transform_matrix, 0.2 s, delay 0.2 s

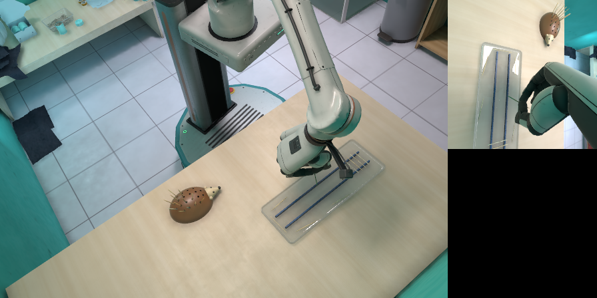R 595 -271 78, 18 45 -88, -66 -60 -44, 0, tips 24 59 154, 27 74 156, 9 62 100, -14 58 89, -31 56 81. Base. Camera 821 -728 954, -44 34 -83, 73 68 -11
matrix: 0.725 -0.665 0.181 0.595 -0.662 -0.601 0.447 -0.271 -0.189 -0.444 -0.876 0.078; gripper: 0.000; thumb: 0.024 0.059 0.154; index: 0.027 0.074 0.156; middle: 0.009 0.062 0.100; ring: -0.014 0.058 0.089; little: -0.031 0.056 0.081
base: 0.000 0.000 0.000

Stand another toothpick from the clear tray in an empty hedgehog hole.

matrix: 0.548 -0.783 0.294 0.576 -0.767 -0.330 0.550 -0.297 -0.334 -0.527 -0.782 0.087; gripper: 0.001; thumb: 0.025 0.062 0.153; index: 0.027 0.071 0.155; ring: -0.014 0.058 0.090; little: -0.029 0.056 0.080
